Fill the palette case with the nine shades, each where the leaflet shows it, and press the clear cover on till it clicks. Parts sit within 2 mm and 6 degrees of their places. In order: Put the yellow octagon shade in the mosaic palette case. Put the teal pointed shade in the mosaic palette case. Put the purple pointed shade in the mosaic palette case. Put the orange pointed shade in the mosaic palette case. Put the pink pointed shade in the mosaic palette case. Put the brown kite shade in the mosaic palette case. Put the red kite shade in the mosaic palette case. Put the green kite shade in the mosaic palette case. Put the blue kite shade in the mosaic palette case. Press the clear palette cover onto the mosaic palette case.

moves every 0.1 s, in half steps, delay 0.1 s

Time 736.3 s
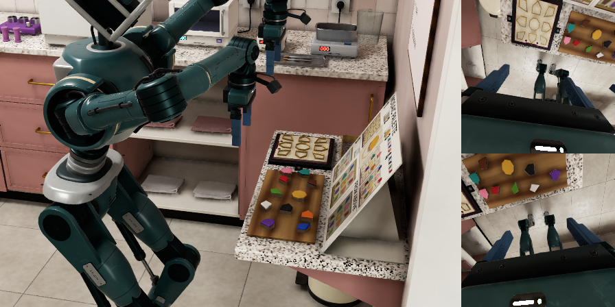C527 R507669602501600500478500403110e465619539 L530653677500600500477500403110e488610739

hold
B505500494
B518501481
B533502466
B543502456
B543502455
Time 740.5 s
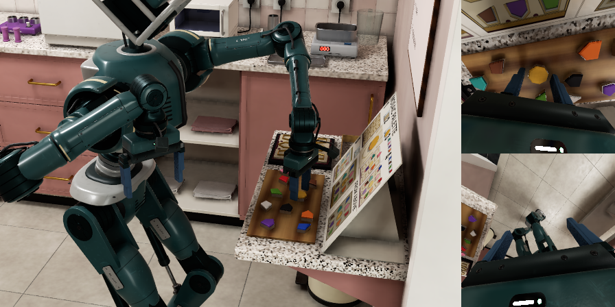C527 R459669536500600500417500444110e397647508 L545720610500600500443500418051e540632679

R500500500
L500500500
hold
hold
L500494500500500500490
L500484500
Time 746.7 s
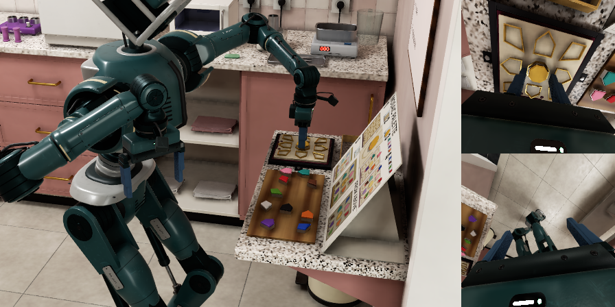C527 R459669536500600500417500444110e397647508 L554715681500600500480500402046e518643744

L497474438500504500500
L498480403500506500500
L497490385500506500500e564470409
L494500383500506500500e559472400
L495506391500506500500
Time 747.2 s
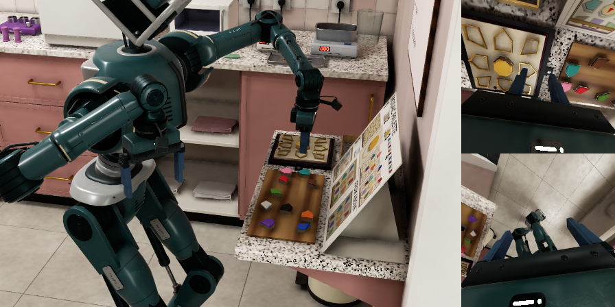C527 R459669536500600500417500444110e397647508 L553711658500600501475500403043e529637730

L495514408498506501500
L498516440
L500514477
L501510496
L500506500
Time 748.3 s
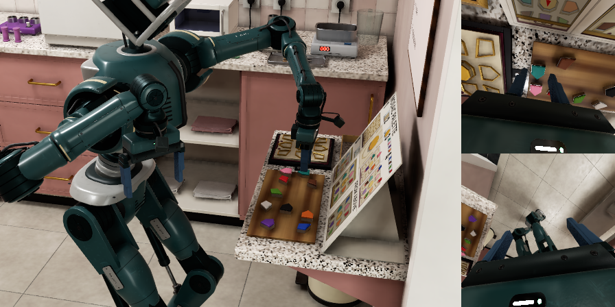C527 R459669536500600500417500444110e397647508 L552715641500600500474500403043e538637712

L501512502500488500500
L500520500500492500500
L500524500
L500520500
L501514502500500500479
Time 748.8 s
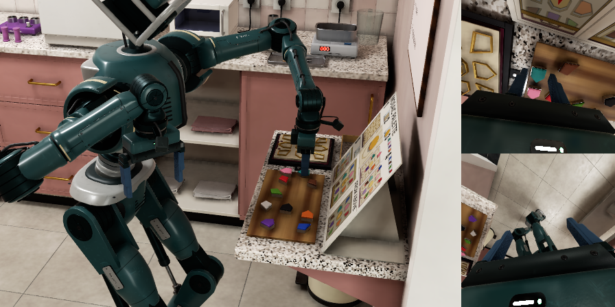C527 R459669536500600500417500444110e397647508 L552719641500600501483501402043e538638711

L501508502
hold
hold
hold
hold
L499492498e499492502
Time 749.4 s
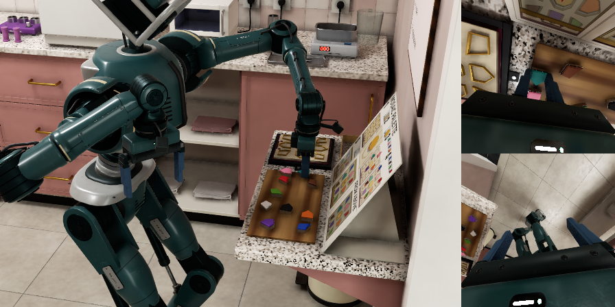C527 R459669536500600500417500444110e397647508 L552721642500600501483500402029e538639711

L499482498498500499490e497486503
L500470500
L502462506500506500500
L503460524501522502500
L503466549501542502500
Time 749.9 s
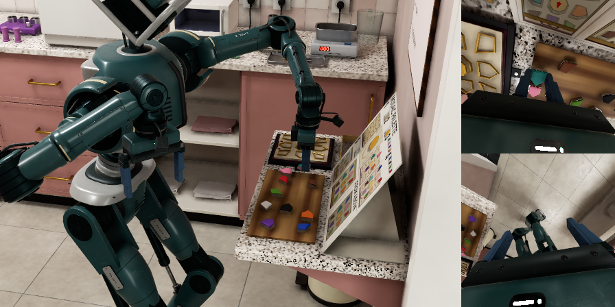C527 R459669536500600500417500444110e397647508 L553715642501600499481500402029e537636712

L507478579500568500500
L510492601502588499500e454508590
L510498611502598499500e448516587
L510500609502598501500e442518583
L510502611502600501500
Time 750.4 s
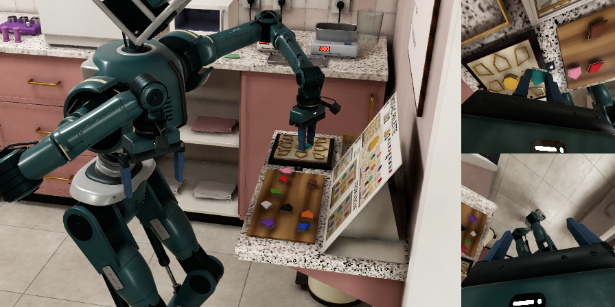C527 R459669536500600500417500444110e397647508 L555709664500600499424500436029e527638733

L509504607502598499500
L507510593502584499500
L506518575502566499500
L504522545502542499500
L503522520502520499500
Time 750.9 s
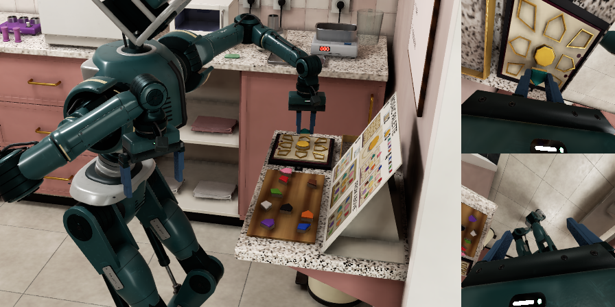C527 R459669536500600500417500444110e397647508 L557711691500600499401500512029e511645750

L501516504
L500510500
hold
hold
hold
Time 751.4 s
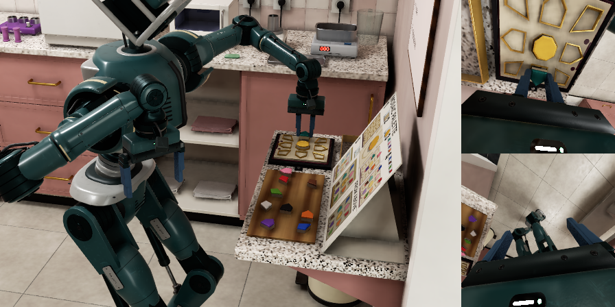C527 R459669536500600500417500444110e397647508 L558715693500600500402500521029e510646751

L500500500
L500502500
L501506502
L501508502
L500508500
L500510500
L500508500500500500510
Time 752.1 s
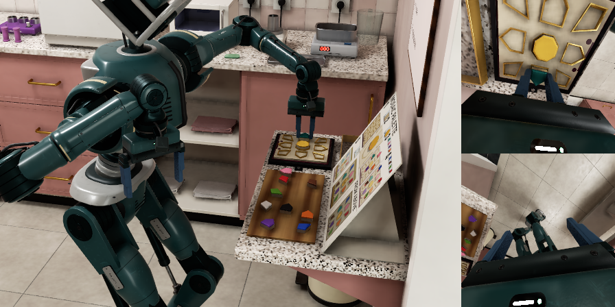C527 R459669536500600500417500444110e397647508 L558717694500600500402500521029e510646750

L500504500500500500508
hold
hold
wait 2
L500494500
L499486498
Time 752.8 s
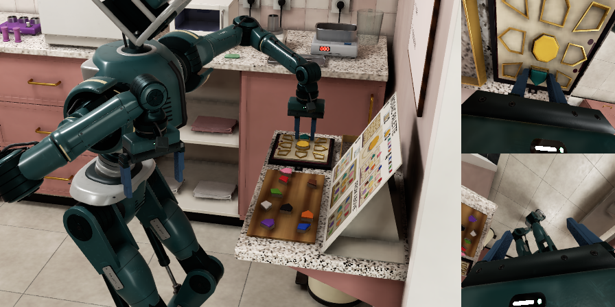C527 R459669536500600500417500444110e397647508 L558718694500600500402500521037e510647750

L496478495
L494472487500502500506
L489472461500506500500
L481476433500510500500e534474472
L473486402500514500500e554466450
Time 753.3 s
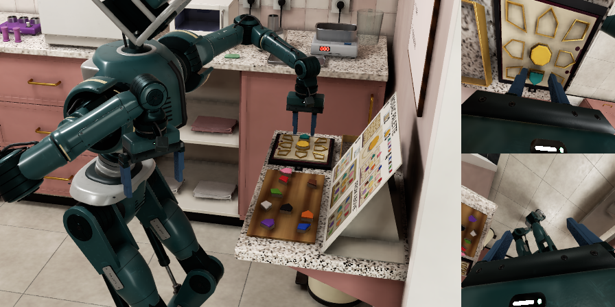C527 R459669536500600500417500444110e397647508 L556711687501600500403501524043e512645749

L467494382500516500500e567466429
L463500373501518502500
L462500371498518501500
L462500370498518501500
L462500370500518500500e556480382
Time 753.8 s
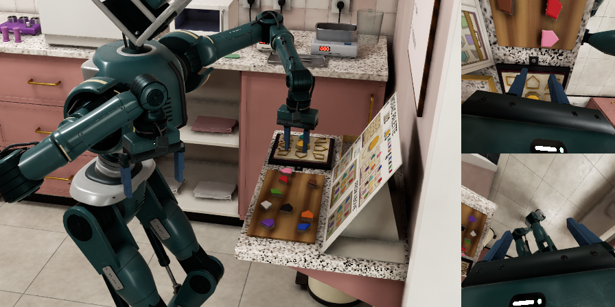C527 R459669536500600500417500444110e397647508 L546710654500600500408500539043e529637729

L463500369498518501500e546484373
L463498369498518501500e533490374
L464500371498518501500e521496376
L462500371498518499500
L462500371499520498500
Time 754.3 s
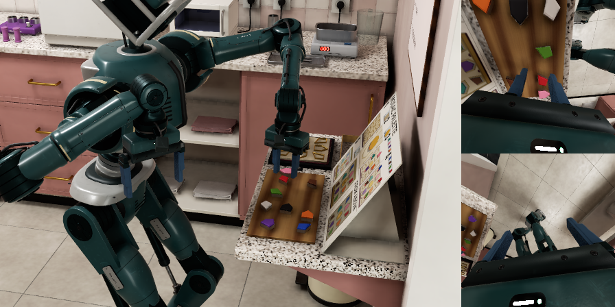C527 R459669536500600500417500444110e397647508 L535710618500600500416500555043e541633694

L464502371500520500500
L464506371498518501500e478518375
L467512381498516499500e468516386
L473514402498514499500e468522407
L481514426498512501500e470518431
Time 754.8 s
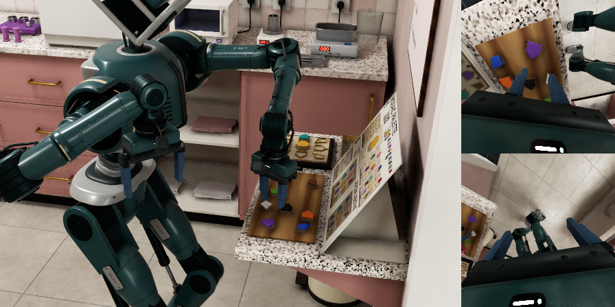C527 R459669536500600500417500444110e397647508 L524712584500600500427500568043e536638659

L493510458e483514461
L500504484
L501502496
hold
hold
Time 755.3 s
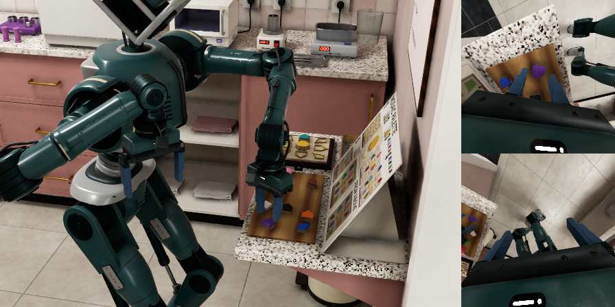C527 R459669536500600500417500444110e397646508 L522714576500600500430500571043e532641649

hold
L502506499499498498500
L500514500501496498500
L498524501502494499500
L500528500500494500500
L500524500
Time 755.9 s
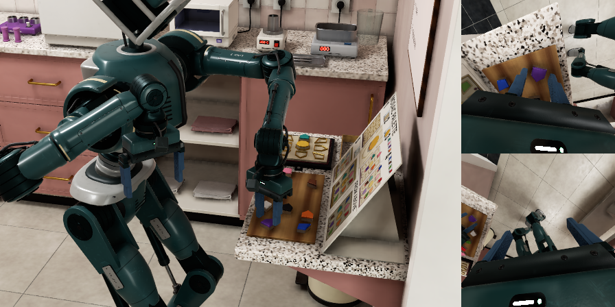C527 R459669536500600500417500444110e397646508 L522718576500600500427500568043e532643648

L501518502500500500479
L500508500
L500502500
hold
hold
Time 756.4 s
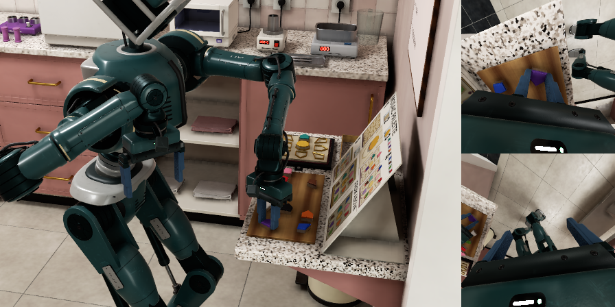C527 R459669536500600500417500444110e397646508 L522721576500600500427500568029e532645648

hold
L500492500500500500490
L500482500
L500470500
L501460504501496502500
L504458522501486502500e509470525
L509462545500476500500e516462543
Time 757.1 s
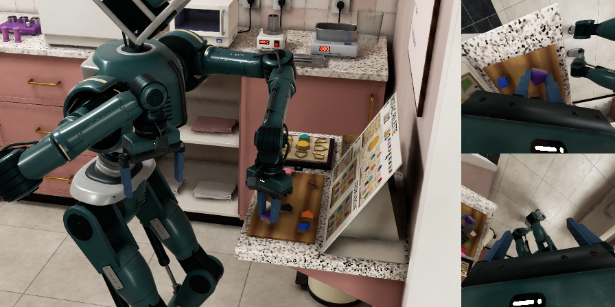C527 R459669536500600500417500444110e397646508 L522715576500600500426500567029e532642649

L515476577500458500500e526464572
L521492604500442500500e531470597
L524500622501432502500e529478610
L524500630501428502500e520478625
L524500632500426500500e509480628
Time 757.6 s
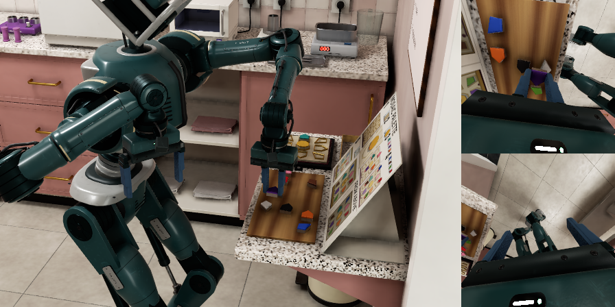C527 R459669536500600500417500444110e397647508 L527709600500600500404500528029e539633671

L525502634500424500500e499488629
L525502634501424502500e487494632
L525502634501424502500e474498636
L525502634502424501500e462506631
L525500634502424501500e448514635
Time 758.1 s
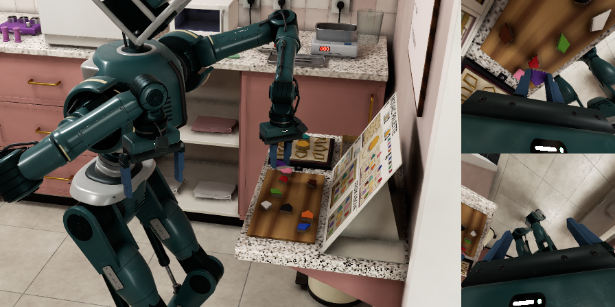C527 R459669536500600500417500444110e397647508 L534709636500600499409500458029e537630708

L526500636502424499500e435522630
L523502633502428499500e426544620
L522506625502432501500e420558609
L520510611502440501500e424552586
L514516581502456499500e442532553
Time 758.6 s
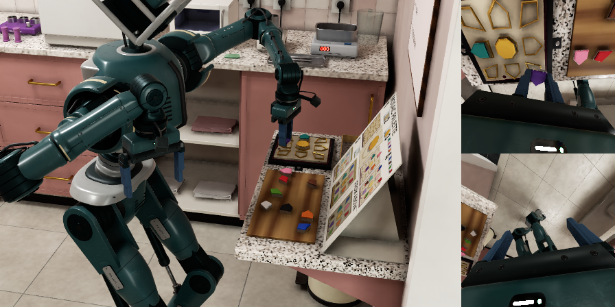C527 R459669536500600500417500444110e397647508 L540709672500600499457499410029e519639743

L509520547502474499500
L506522521502488499500
L504520507
L501512502
hold
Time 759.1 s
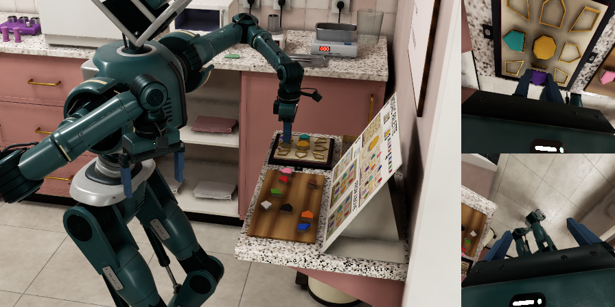C527 R459669536500600500417500444110e397647508 L543714684500600500479500402029e510645750

hold
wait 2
L502502499
L500506500500498500500
L498508501
L498508501
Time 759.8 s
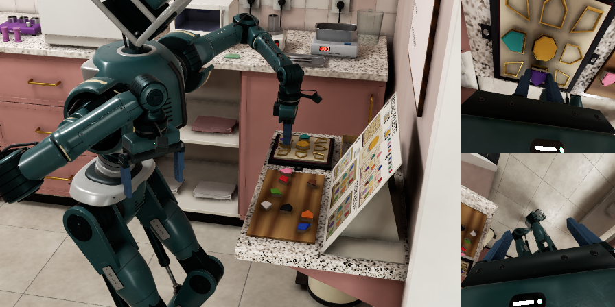C527 R459669536500600500417500444110e397647508 L543715684500600500480500402029e510645750

L500508500
L500510500
L500508500500500500510
L502502499500500500508
hold
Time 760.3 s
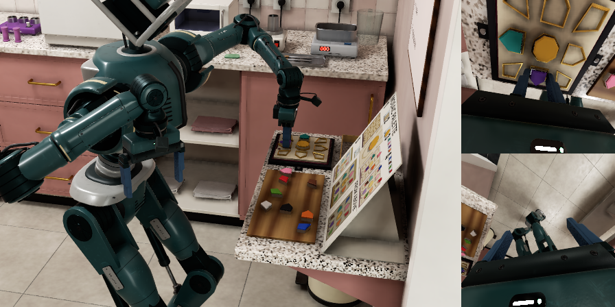C527 R459669536500600500417500444110e397647508 L543718684500600500480500402037e511645750

hold
hold
hold
L500494500
L499488498
L498478494
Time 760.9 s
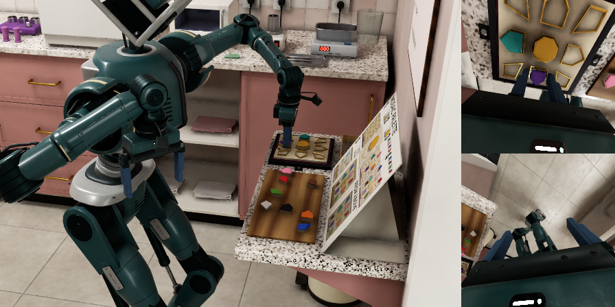C527 R459669536500600500417500444110e397647508 L543717684500600500480500402037e511645750

L500472485500500500511
L503472460
L505478428
L507488398
L508496379500502500500
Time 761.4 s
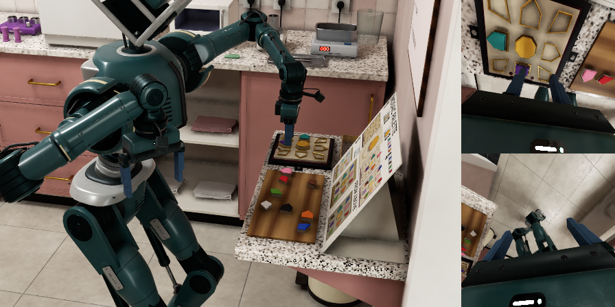C527 R459669536500600500417500444110e397647508 L543710672500600500480500402048e518640744

L509498369
L508500365
L508500365498500499500
L508498365e539492373
L510498364e527496368
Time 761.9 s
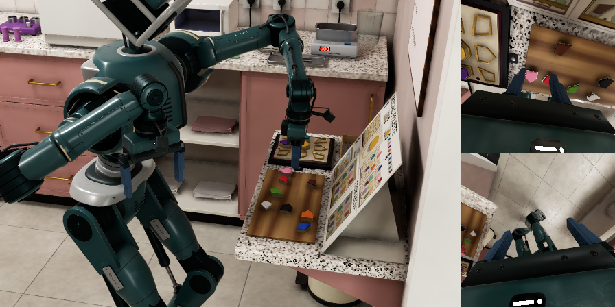C527 R459669536500600500417500444110e397647508 L545710635500600501479501402048e537635711

L510500364e515506369
L510506366e504514372
L510512371498502499500e494522373
L508514379e484526384
L509516398e478528400
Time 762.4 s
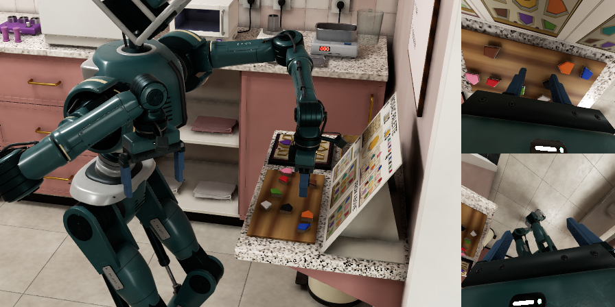C527 R459669536500600500417500444110e397646508 L547712598500600500478500402048e540637674

L506514434
L505512465
L506506486
hold
hold
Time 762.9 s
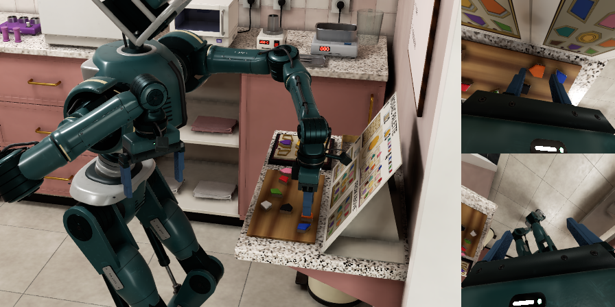C527 R459669536500600500417500444110e397647508 L548715585500600500478500402048e536642658

L502500501500500500500
hold
hold
L501506502
L501512504502502499500
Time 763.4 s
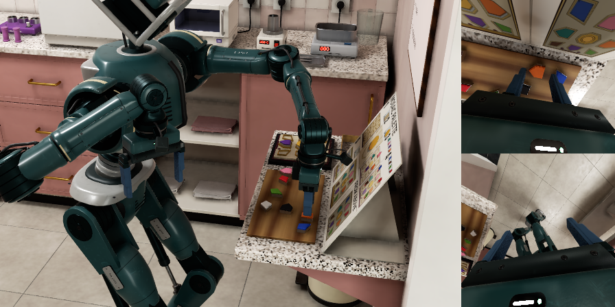C527 R459669536500600500417500444110e397647508 L548715585500600500478500402048e536642658

L502520506
L499526504500502500500
L499524504
L501516502500502500479
hold
